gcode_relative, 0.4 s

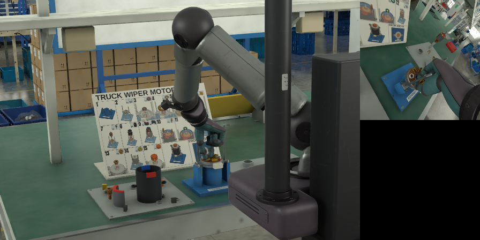R 551 35 106, 1 -2 -100, 47 -88 2, 3, tips 16 35 124, 16 59 126, 7 45 63, -10 42 56, -22 41 51. Base. Camera -1074 771 662, 90 -36 -24, -38 -93 -3

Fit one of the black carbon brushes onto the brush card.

G91 G1 X0.0 Y0.0 Z0.0 A0.0 B0.0 C0.0 S5.0
M100 (thumb) -0.9 -13.7 3.9
M100 (index) -1.6 13.5 3.8
